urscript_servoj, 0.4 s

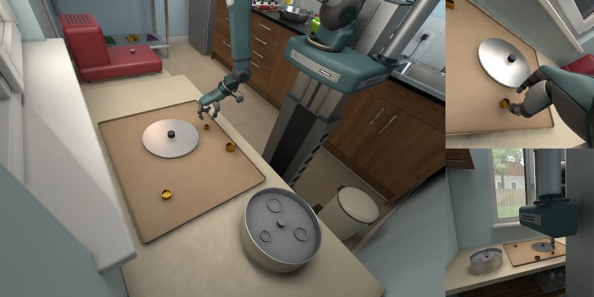R joints 27 63 130 -50 0, 413 -162 69, 0 0 -100, 89 -45 0, 17, tips 15 24 124, 15 70 125, 6 43 74. Torso joints 827. Base. Camera 815 434 626, -46 -53 -71, -83 54 14
servoj([0.4702, 1.1023, 2.2712, -0.8789, 0.0018])
rq_move(209)
set_thumb([0.015, 0.024, 0.124])
set_index([0.015, 0.070, 0.125])
set_middle([0.006, 0.043, 0.074])
set_torso([0.827])
set_base([0.000, 0.000, 0.0000])

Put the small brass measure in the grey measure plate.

servoj([0.4685, 1.2293, 2.1812, -0.9156, 0.0031])
rq_move(208)
set_index([0.016, 0.070, 0.125])
set_base([0.000, 0.000, -0.0002])
